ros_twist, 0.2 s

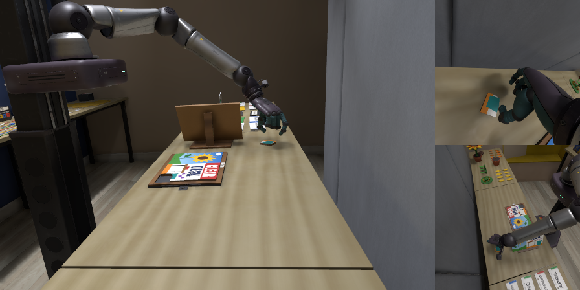R 642 202 48, 0 1 -100, 79 -61 0, 38, tips 15 11 114, 15 84 115, 6 44 74, -10 40 66, -21 39 59. Base. Camera 580 -870 319, -13 95 -27, 99 11 -7

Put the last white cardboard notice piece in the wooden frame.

twist: {linear: {x: -0.037, y: 0.068, z: -0.058}, angular: {x: 0.01, y: 0.02, z: -0.25}}
gripper: {position: 0.038}
thumb: {thumb_x: 0.000, thumb_y: 0.000, thumb_z: 0.000}
index: {index_x: 0.000, index_y: 0.000, index_z: 0.000}
middle: {middle_x: 0.000, middle_y: 0.000, middle_z: 0.000}
ring: {ring_x: 0.000, ring_y: 0.000, ring_z: 0.000}
little: {little_x: 0.000, little_y: 0.000, little_z: 0.000}
cmd_vel: {linear: {x: 0.000, y: 0.000}, angular: {z: 0.00}}
